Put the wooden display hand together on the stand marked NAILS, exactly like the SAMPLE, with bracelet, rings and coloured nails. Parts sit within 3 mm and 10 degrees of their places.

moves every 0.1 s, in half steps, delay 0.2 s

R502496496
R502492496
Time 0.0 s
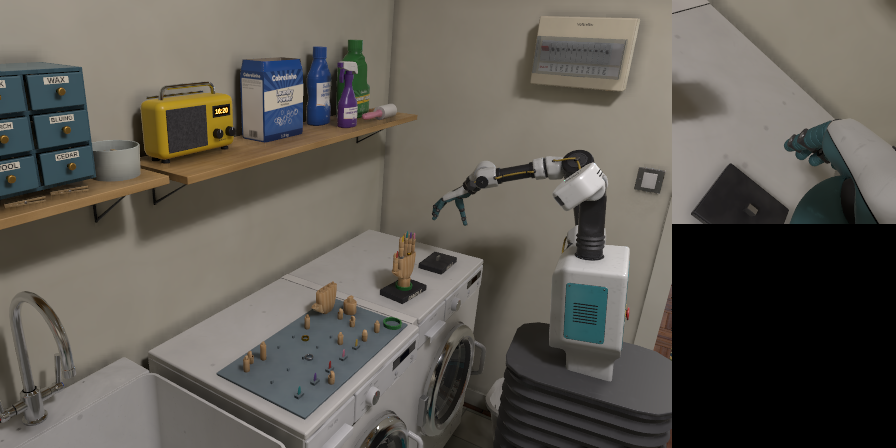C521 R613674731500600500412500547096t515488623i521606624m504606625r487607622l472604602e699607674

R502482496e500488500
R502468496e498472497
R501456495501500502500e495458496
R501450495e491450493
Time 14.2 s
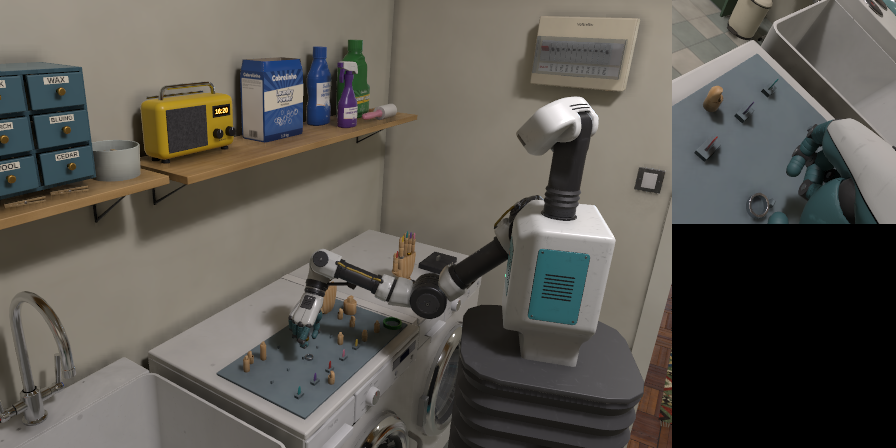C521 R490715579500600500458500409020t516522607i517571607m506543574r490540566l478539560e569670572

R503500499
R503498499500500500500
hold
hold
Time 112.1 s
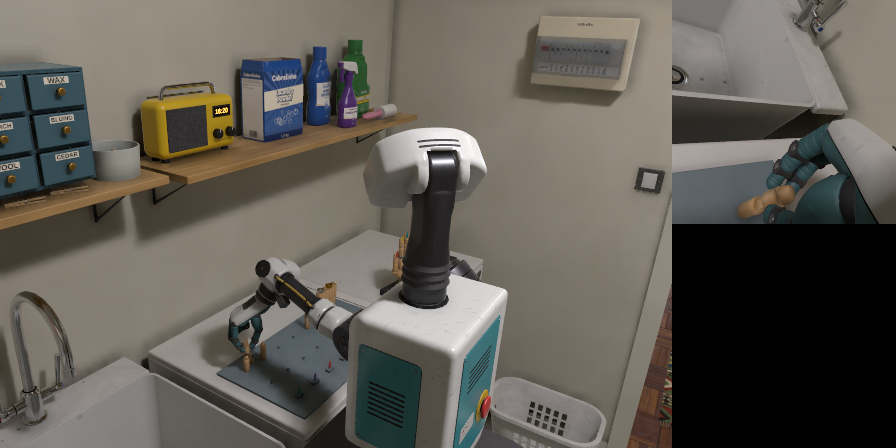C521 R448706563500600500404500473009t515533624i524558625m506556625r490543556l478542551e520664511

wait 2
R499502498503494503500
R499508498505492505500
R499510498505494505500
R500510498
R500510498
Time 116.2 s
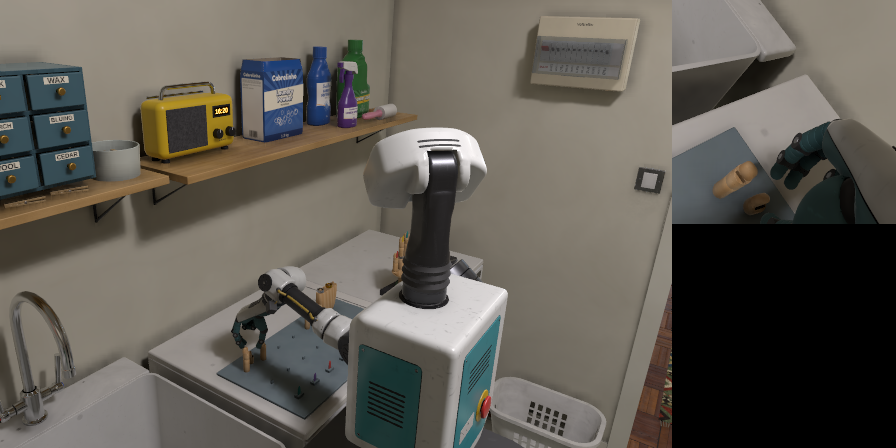C521 R450711573500600500401500517029t515525624i524569625m506569625r490540566l478540559e523668509

R501536496
R500526498i500496500m500495500
R500512498t500503500i500496500m500495500
Ri500496500m500495500
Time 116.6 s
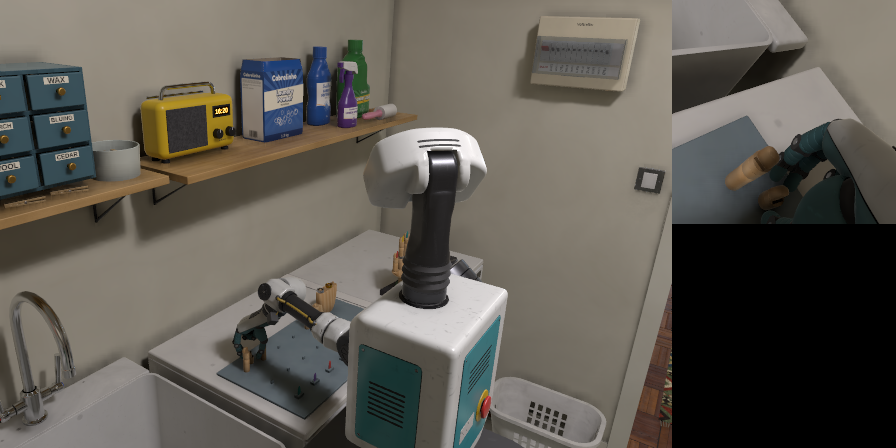C521 R450719572500600500401500515023t515528624i524566625m506565625r490540566l478540559e523668508

Rt500503500i500495500m500495500
Rt500503500i500495500m500495500
Rt500503500i500495500m500495500
Rt500499500i499500500m500497500
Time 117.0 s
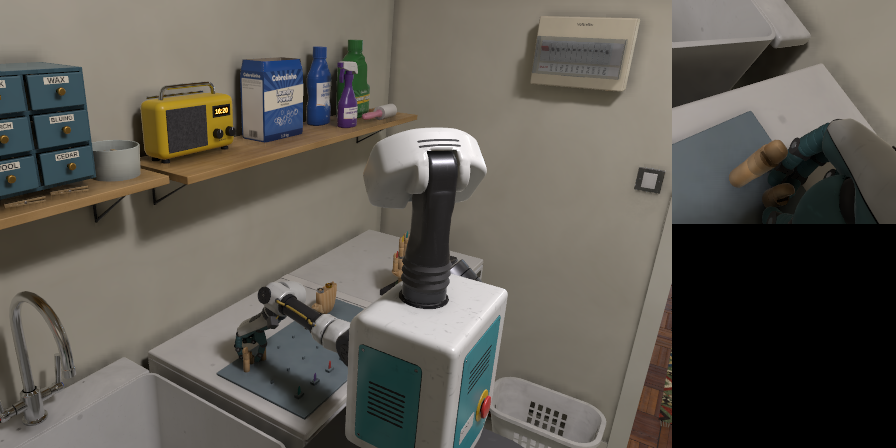C521 R450721573500600500401500515015t515531624i524561625m506559625r490540566l478540559e522667508

Rt500505499i499498499m500498499r500500499
Rt501511497i499496498m500497497r500500497l501500498
hold
R501484496i499495498m500496498r500500497l501501497
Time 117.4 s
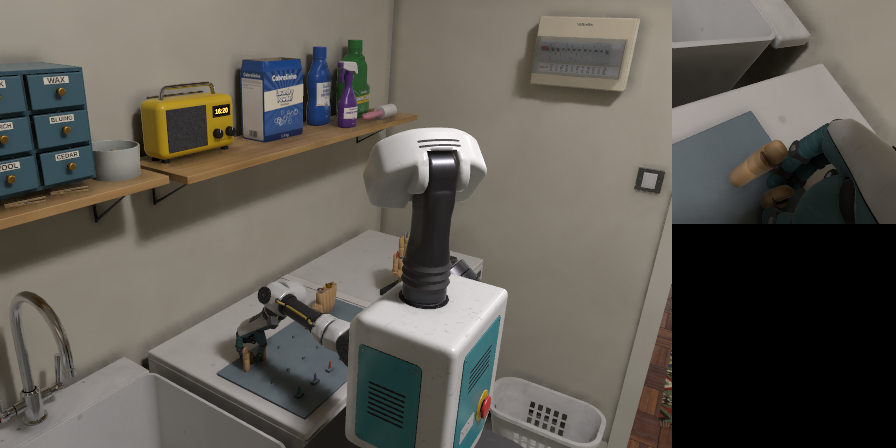C521 R450721573500600500401500515012t515530624i524559625m506556626r490540566l478540559e522667508

R503466497500502500500r500500497
R504450499500514500500i499494499r500500497l500500498
R510442502500532500500t501510497m500495498r500500497l500500498
R512446503500548500500
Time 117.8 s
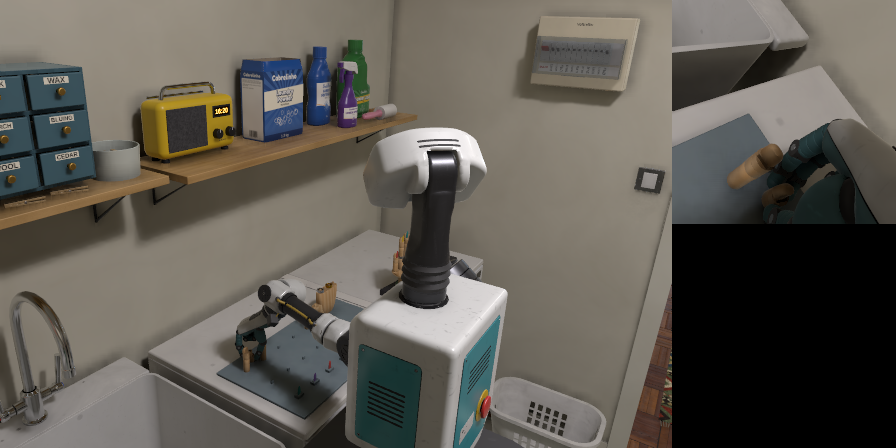C521 R450719572500600500401500516010t515532624i524559625m506556625r490540562l479540556e523668508

R513456505500556500500t501511497i499493498r500501497l500501498
R513466505500558500500t501513496i498492497m500494497l500501498
R513470505500558500500l500501498
R515474506500560500500r499501499l500501498
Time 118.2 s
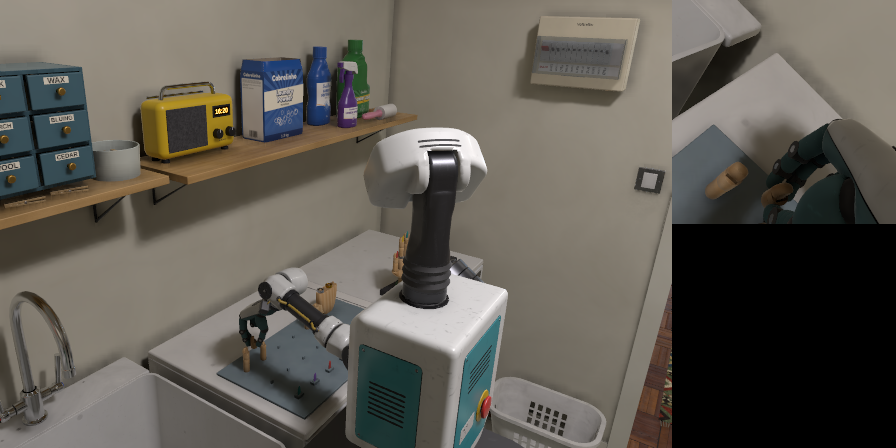C521 R452708574500600500411500545010t515533624i524558626m506556625r491540559l479541554e525672505

R515478506500560498500
R515482506502560499500
R513484505502560500500r500501499
R512492503500550500500
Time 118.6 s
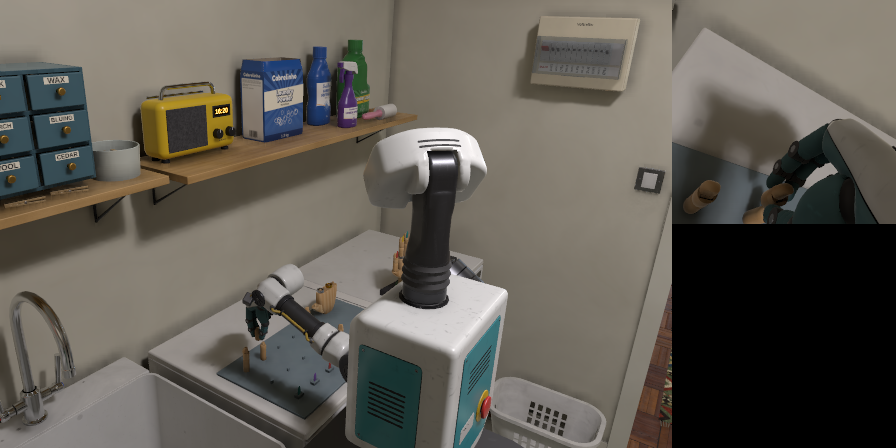C521 R455703576500600500438500578010t515533624i524558626m507556625r490541557l478542551e523674500

R508500502500536500500
R506506501500520498500
R502506499
R501504496
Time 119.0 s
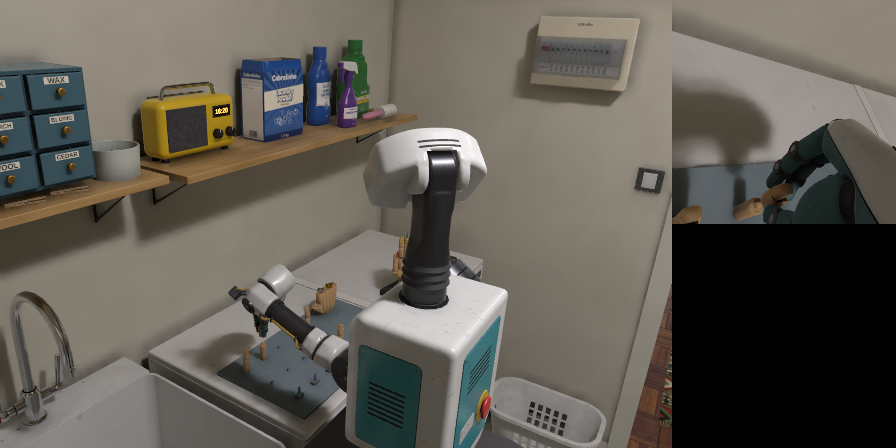C521 R458702577499600500469499595010t515533624i524558626m507556625r490542556l478542551e519674497

hold
hold
hold
R500502498503496505500
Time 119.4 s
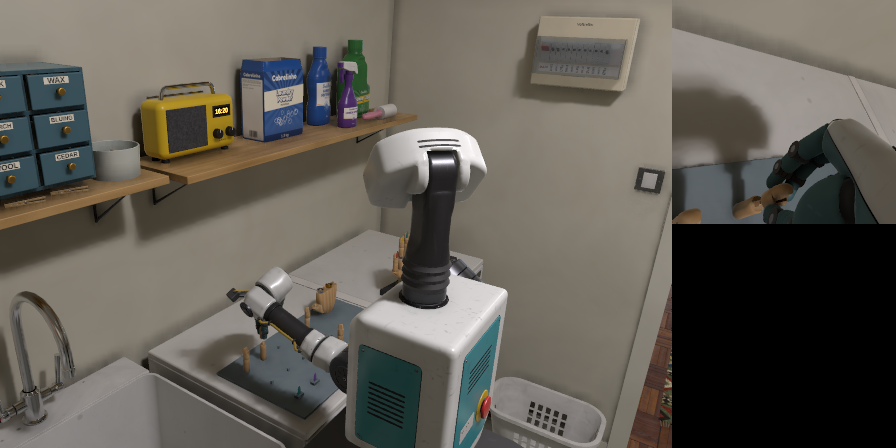C521 R458704577500600500473500596010t515533624i524558626m507556625r490542556l478542551e519674497

R500508498504494509500
R502510499
R502510499501498502500
R501510496
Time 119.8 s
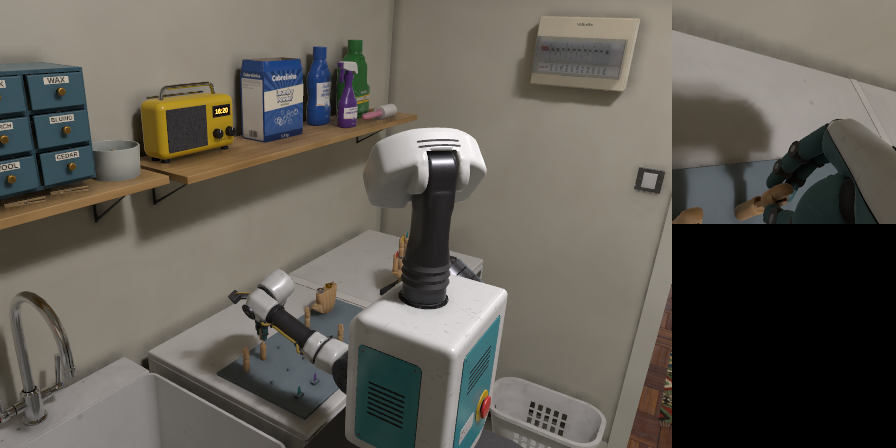C521 R458705577497600502470498595010t515533624i524558626m507556625r490542556l478542551e521675496

R501510496
R500510498
R500510498
hold
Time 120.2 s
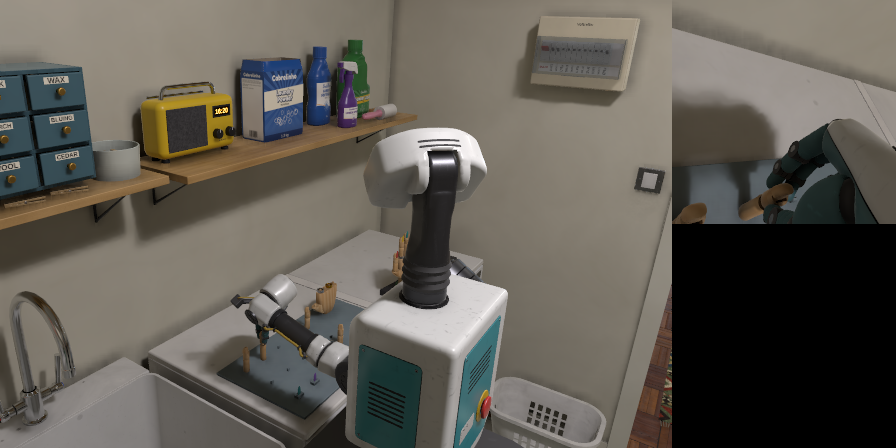C521 R458708577496600502469497595010t515533624i524558626m507556625r490542556l478542551e522676496

hold
hold
Rt501509497i499495498m499497499r500501499
hold
R499500496
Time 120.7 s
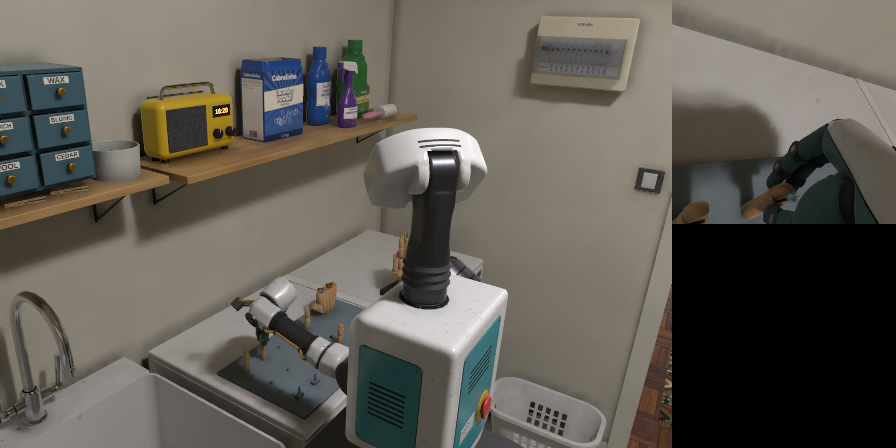C521 R458710577496600502470497595010t515533624i524559625m506556625r490543556l478542551e522676495

Rt501509498
hold
Rt501511497i499493498m500496499
Rt501513496m500495498
Ri499492497
Rt501506499i499496499m500497499
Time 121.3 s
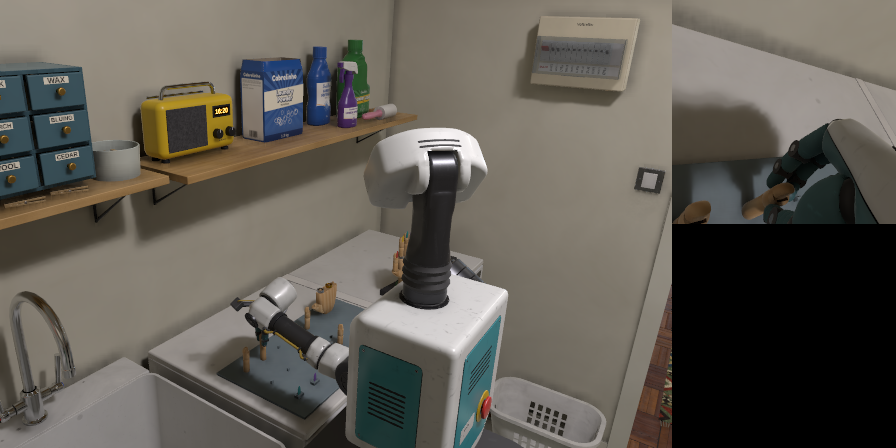C521 R458710577496600502470497595010t515533624i524559625m506556625r490543555l478542551e522676495

R500498498t500499500i499500500m500501500
Rt500498500i499502500m500503500
Rt500496500i500504500m500505500
R501496496t501493500i500508500m500511500r500499502l500499501
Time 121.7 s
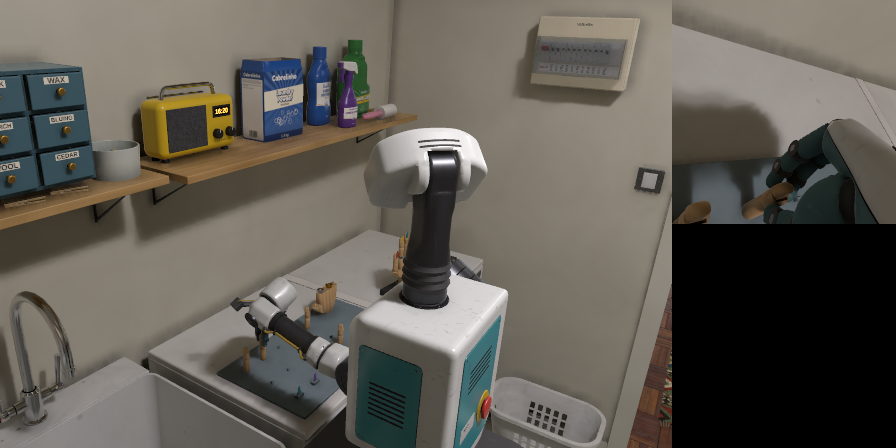C521 R458710577496600502470497595011t515532624i524559626m506556625r490543555l478542551e522676495

Rr500498506l501497503
Rt500498500r500499504l500499504
Rm500501500r500499503l500499503
Rr500499505l500499505
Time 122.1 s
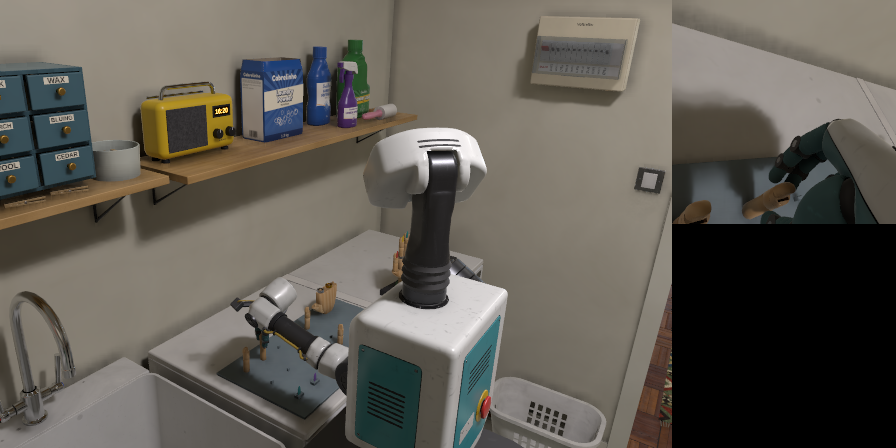C521 R458710577496600502470497595026t515526624i524566626m506566625r490541558l478541552e522676495

R500494498
Rr500500504l501500504
hold
hold
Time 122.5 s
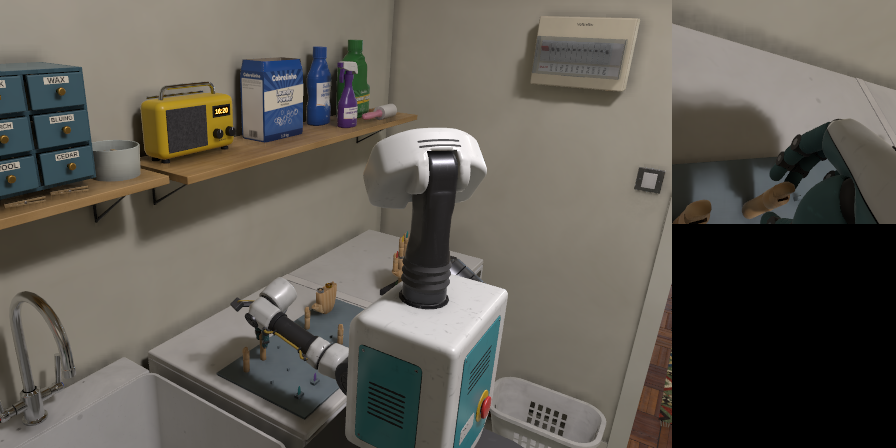C521 R458710577496600502470497595027t515526624i524568626m506567625r490540564l478539558e522676495

hold
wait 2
R500478498
R500460498
R500452498
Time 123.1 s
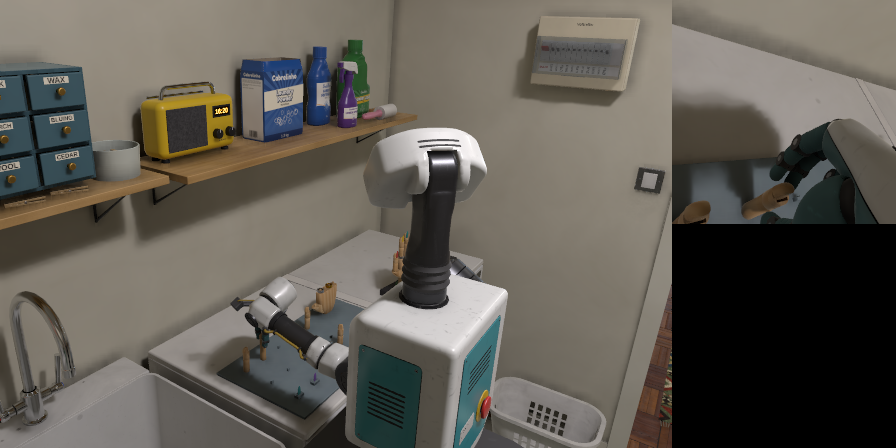C521 R458708577496600502470497595027t515526624i524568626m506567625r490540566l479539560e522676495

R501456496
R501470496
hold
R500496498
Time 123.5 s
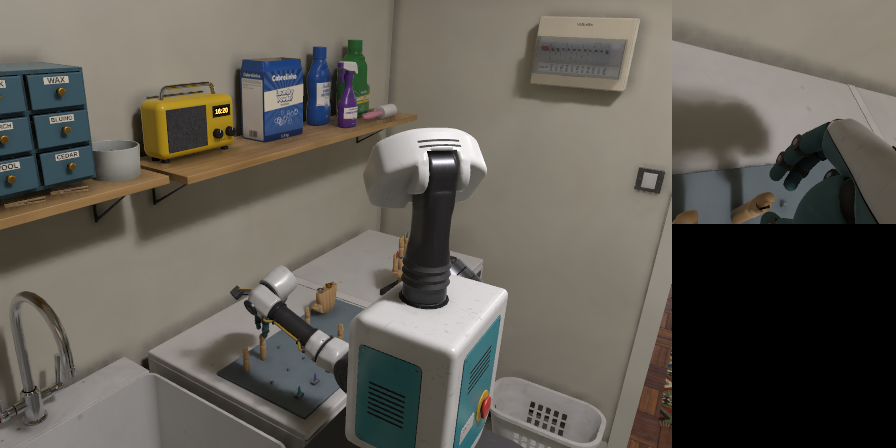C521 R458701577496600502470496595027t515526624i524568626m506567625r490540566l479539560e521675496

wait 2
Rt500499500i500502500
Rt500491502i499511502m500493496
Rt500478502i497523502m499481478
Rt500470500i494530499m499479463
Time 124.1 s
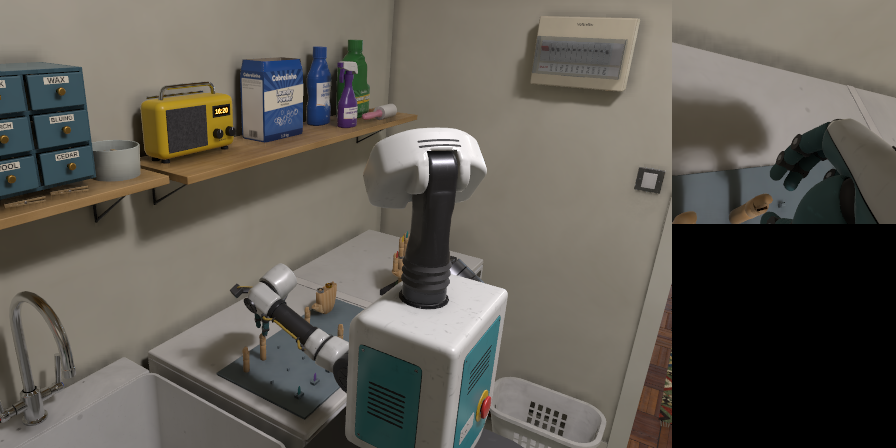C521 R458700577496600502470497595028t515525624i524569626m506567625r490540566l479539560e521675497

Rt500473497i495525496m500488461
Rt500483497i494514496m501496474
hold
Rt500497499m501499495
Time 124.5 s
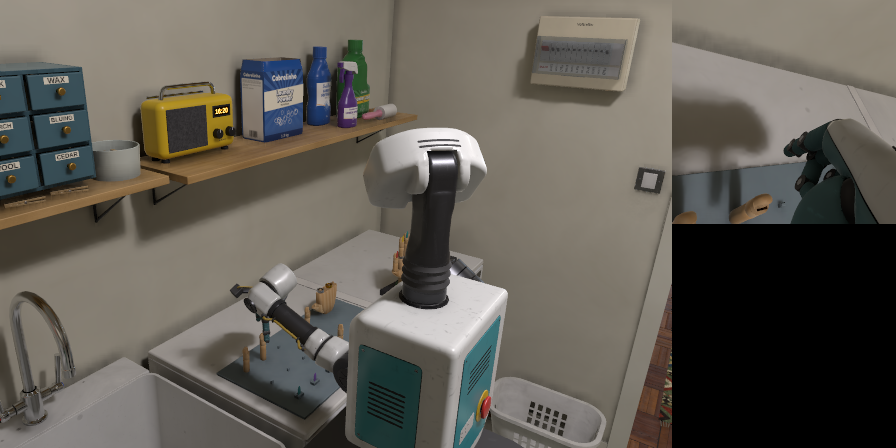C521 R458700577496600502470497595065t515493624i518602625m505545582r490540566l479539560e521675497

hold
R505490495500498500500t500511501i500489501
R514478493500496500500t500516501
R525470492500492500500t500515501i500486501
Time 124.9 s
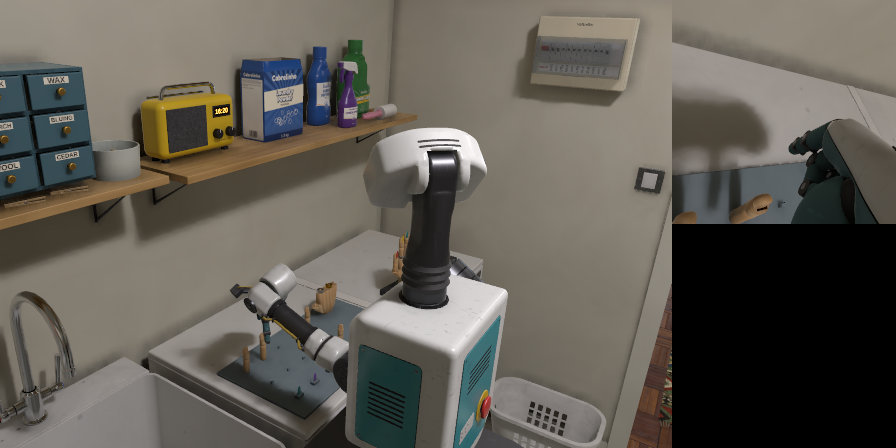C521 R458700577496600502469497595071t515489623i515605624m506544574r490540566l479539560e521675497

R537474491500488500500t500512500i500487500
R544482488499486498500t500514500i500487500
R547488487499484498500t500513500i500488500
R547490487500484498500t500511500i500488500
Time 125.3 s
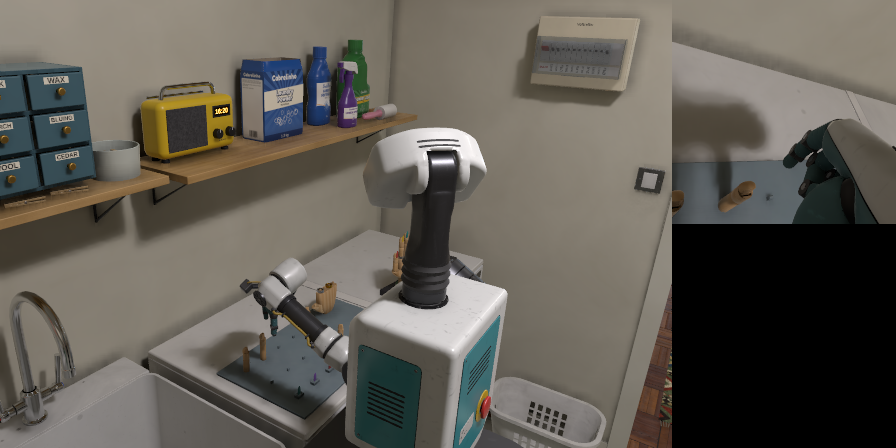C521 R464696576496600502463497593042t515508624i515585625m506543574r490540566l479539560e526677498

R547494487500484498500t500509500i500488500
R547496487498484500500t500508500i500488500
R547498487498484500500t500509500i500490500
R547500487500486498500t500509500i500495500
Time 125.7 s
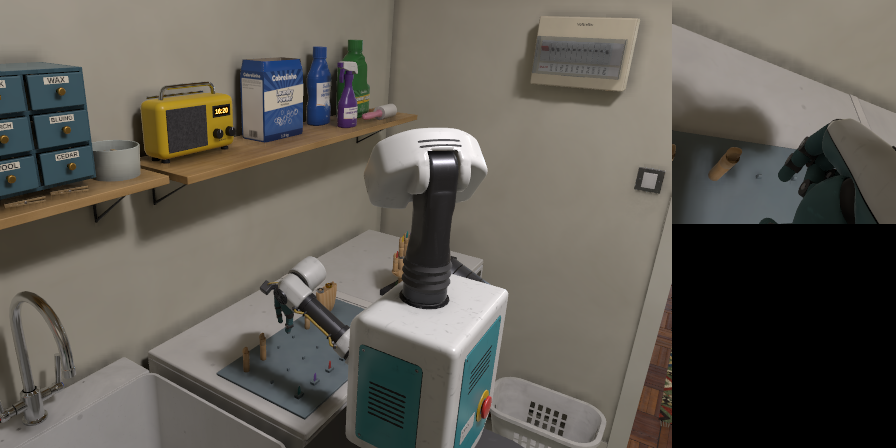C521 R474695574497600501453498588020t515522624i515570625m506543574r490540566l479539560e537680500

R547502485500486498500t500504500i500497500
R547502485498484500500t500500499i500498500
R547504487498484500500t500504498i501493498m500500499r500500499l500500499
R546508489500484498500t500499500i500499500m499500500r499500500l500499500
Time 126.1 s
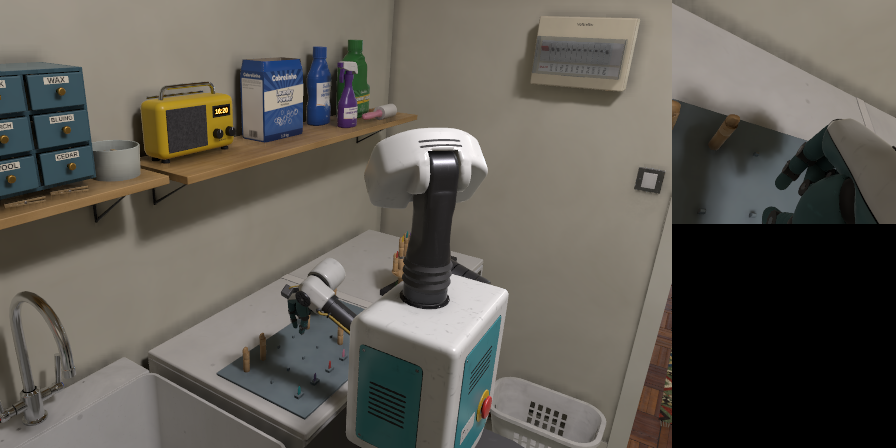C521 R484696571498600501443498582008t515530625i515563626m507543574r490540566l479539560e552680503

R547512487500484498500t500504500i500496499l500500499
R545512486500486500500t501508498i501493498m500500497r500500498l500500498
R542516488498486500500t501513496i502489496r500500497l501500497
R540520487499486498500t500497501i499506501m500500501r500500501l500500501
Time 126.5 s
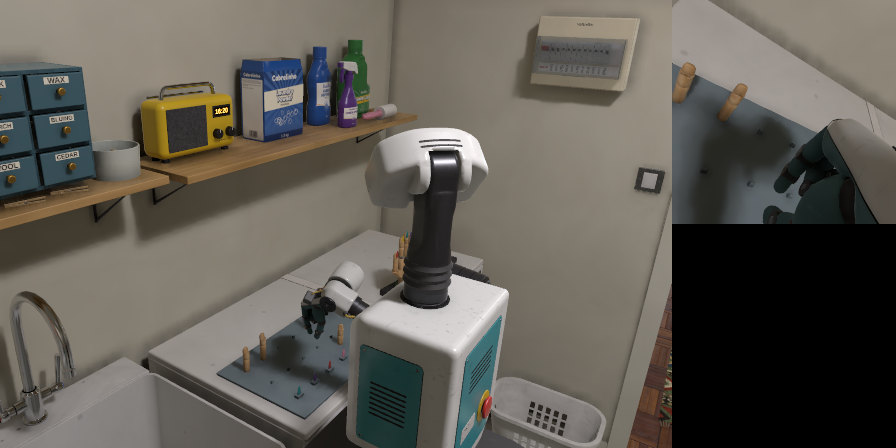C521 R494698569499600501434499575003t515533624i516558625m506543574r490540566l479539559e571677506

R538526489500486498500m500500502r500500502
R529530491500490500500m500500502l500500502
R518534494500494500500m500500501r500500501
R507526496
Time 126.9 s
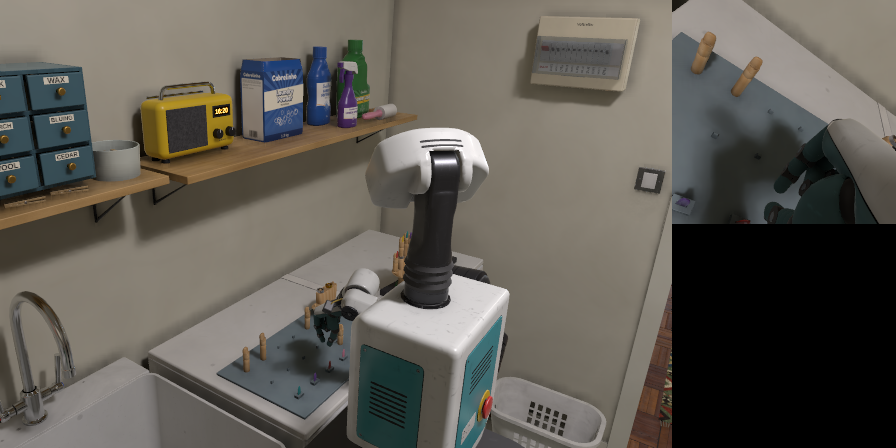C521 R502704567500600500427500568004t515533624i516560625m506544574r490540565l478539559e587668509

R500516498
hold
R498500500
hold
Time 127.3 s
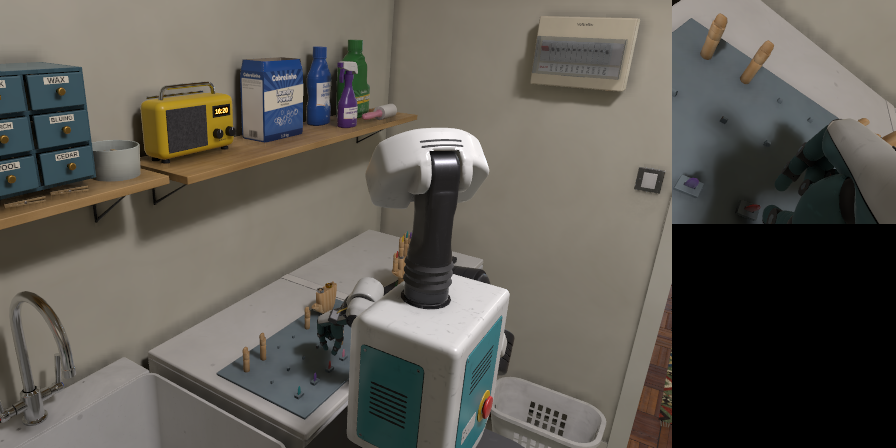C521 R504709566500600500426500567006t515532624i515561625m506544574r490540566l479539560e590668508

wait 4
R496498499
hold
hold
hold
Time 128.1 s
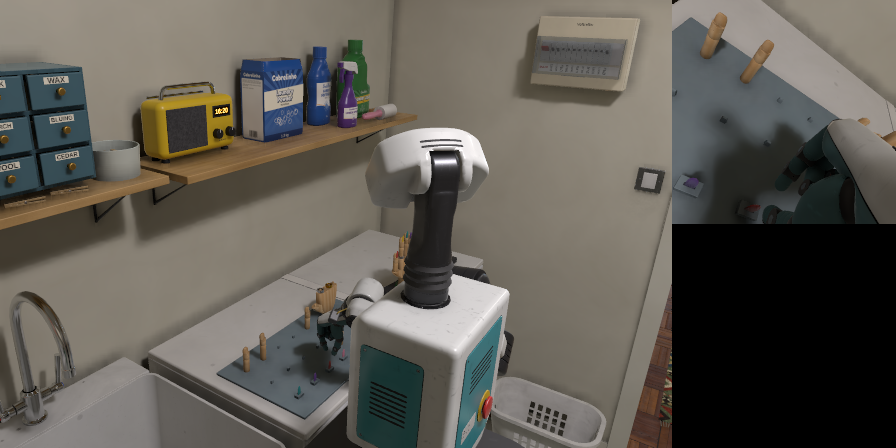C521 R504709566500600500426500567006t515532624i515561625m506544574r490540566l479539560e590668507

R499506498500496500500
R499516496500494500500
R501528496
R501534496500498500500
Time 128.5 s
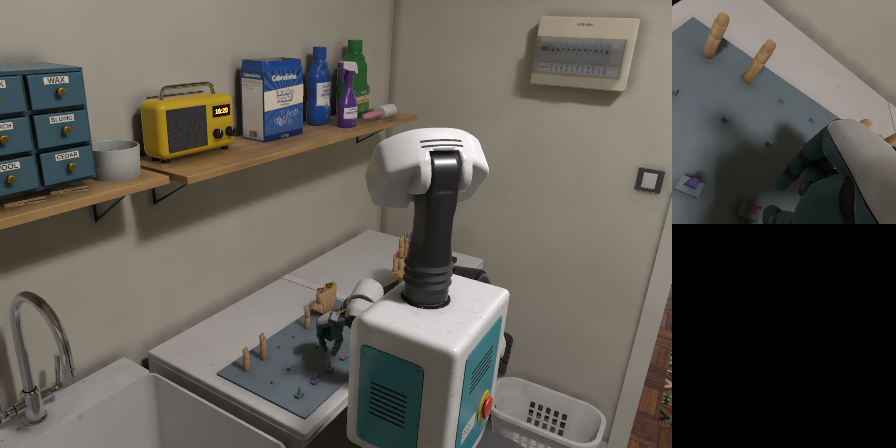C521 R504710566500600500425500566006t515532624i515561625m506544574r490540566l479539560e590669507

R499528498500498500500
R499518498t499505500i500497500
R498508500
R500504498t500505500i500496500
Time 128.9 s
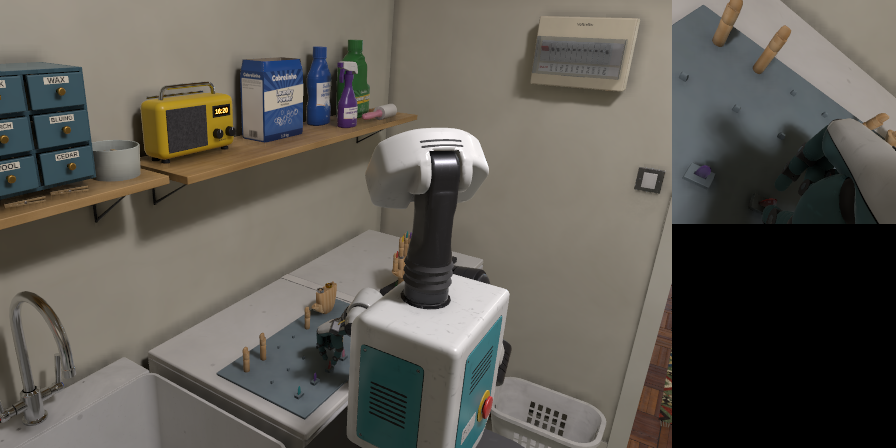C521 R504717566500600500424500564006t515532624i515561625m506544574r490540566l479539560e588672504

Rt500505500i500496500
R499498498t500504500i500496500
Rt500504500i500496500
Rt500504500i500496500
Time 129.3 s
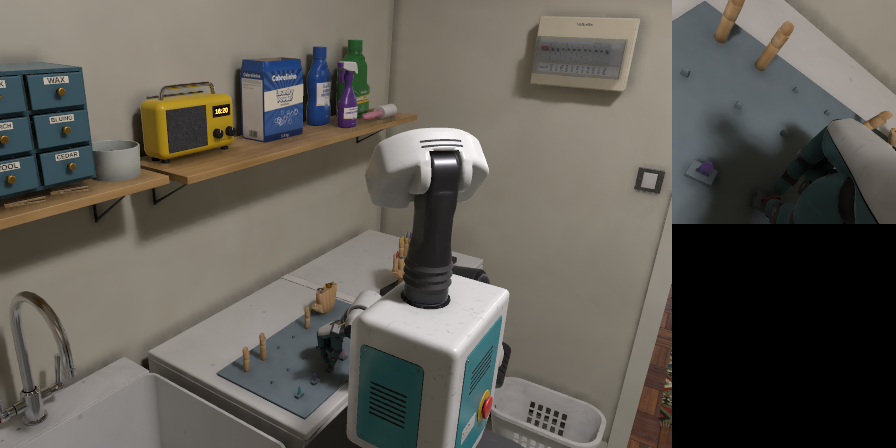C521 R504718566500600500424500564000t515538624i516557625m506544574r490540566l479539560e588673503

Ri500496500
Rt501504499i501497499m500500499
Rt501508497i501493497m500500497r500500497l500500498
R498492500t501509496i501492496l501500497
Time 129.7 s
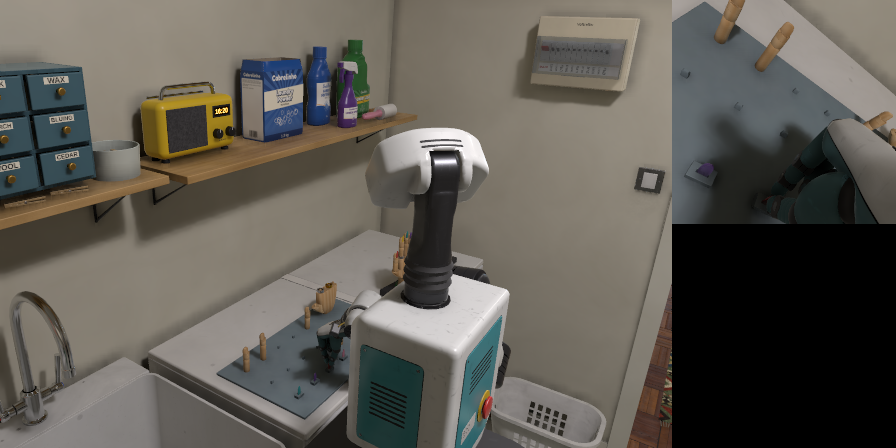C521 R504718566500600500423500564000t515541625i516554626m506544574r490540566l479539560e588673503

R499480498t501509497i502491497m500500497r500500497
R499460504500504500500m500500497r500500497l501501497
R503442513500512500500m500500497r500500497
R506434526500522500500i501491497m500500497r500500497l500500498
